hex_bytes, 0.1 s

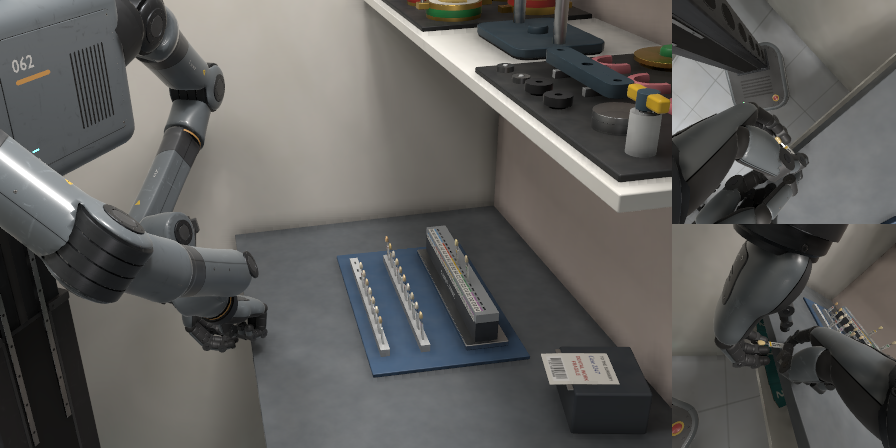R -193 796 1141, 3 100 5, 49 -6 87, 0, tips 36 77 95, 30 110 120, 6 41 65, -13 37 59. L -209 785 1199, 81 58 6, 58 -81 5, 27, tips 35 -26 123, 26 -69 125, 6 -69 125, -15 -70 121. Base. Camera 804, -2 44 90, 100 4 0

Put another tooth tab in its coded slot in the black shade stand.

800800800800800800FFF8008008008008008008008008008008008007FD7F280078881A7F9B8D800800800800800800800800800800800800800800800
